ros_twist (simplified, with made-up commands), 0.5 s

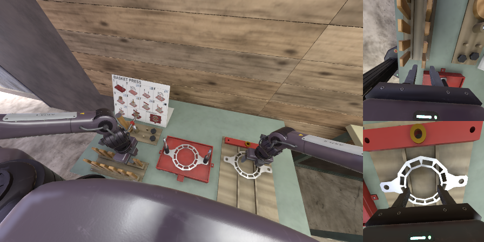R 449 -295 64, 0 0 -100, 0 -100 0, 72. L 282 310 160, 0 0 -100, 100 1 0, 32. Base. Camera 125 19 791, 56 15 -82, 26 -97 0

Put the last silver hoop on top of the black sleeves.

right_twist: {linear: {x: 0.001, y: 0.000, z: -0.063}, angular: {x: 0.00, y: 0.00, z: 0.00}}
right_gripper: {position: 0.072}
left_twist: {linear: {x: 0.000, y: 0.000, z: 0.000}, angular: {x: 0.00, y: 0.00, z: 0.00}}
left_gripper: {position: 0.032}
cmd_vel: {linear: {x: 0.000, y: 0.000}, angular: {z: 0.000}}
